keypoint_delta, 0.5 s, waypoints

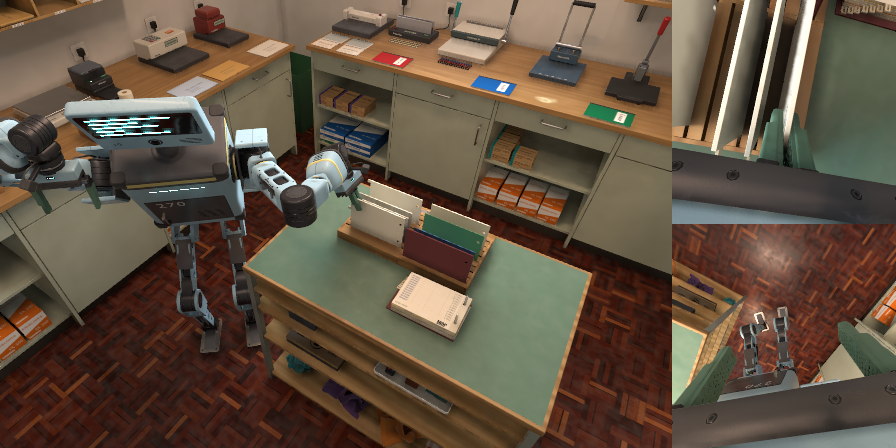R -671 732 839, 0 100 0, -99 0 -15, 110. L 80 1020 1163, 41 87 -27, -55 0 -84, 4. Base. Camera 1166, 0 69 72, 100 0 0

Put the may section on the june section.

R499500500 L500363497504501505499500498
